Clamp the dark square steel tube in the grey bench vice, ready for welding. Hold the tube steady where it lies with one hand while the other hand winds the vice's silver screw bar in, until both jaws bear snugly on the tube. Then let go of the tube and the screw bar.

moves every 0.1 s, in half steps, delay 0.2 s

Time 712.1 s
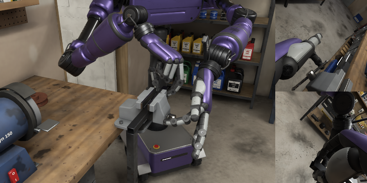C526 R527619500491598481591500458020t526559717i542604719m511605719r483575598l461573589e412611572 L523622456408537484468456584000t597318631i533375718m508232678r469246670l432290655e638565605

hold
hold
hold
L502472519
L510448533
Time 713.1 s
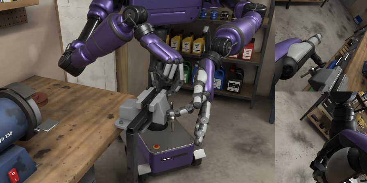C526 R526620500491598481591500458020t526559717i542604719m511605719r483575598l461573589e412611572 L528612468409539483467459585000t597318631i534367719m508232678r469246670l432290655e659553608

L527580560e530568522
L513602525i499504500e494570511
L498610500i499501500e460564498
L481598472
R498498502 L470574445
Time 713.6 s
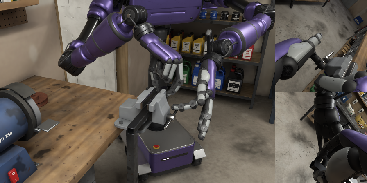C526 R526619500491598481591500458020t526559717i542604719m511605719r483575598l461573589e412611572 L534627481408536483467457584000t597318631i534380718m508232678r469246670l432290655e668566614

L462530423e369548474
L460496415e354542477
L462462423e362506475
L466434434e382472477
L477408461
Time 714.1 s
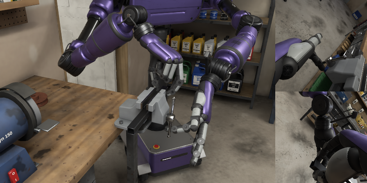C526 R526619500491598481591500458020t526559717i542604719m511605719r483575598l461573589e412611572 L526638464407535488472454584000t597318631i533381717m508232678r469246670l432290655e641575608

L490392488
L507396524
L520410553e573450502
L531438578e593466514
L537466591e593488523
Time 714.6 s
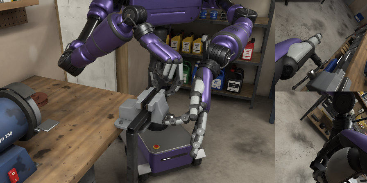C526 R526620500491598481591500459019t526559717i542604719m511605719r483575598l461573589e412611573 L523617460409537483467454583000t597318631i533370719m508232678r469246670l432290655e647558605

L537508593
L535548582
Rt503530490 L526582554e530572524
L515602527e497572514
L504600503e467558500
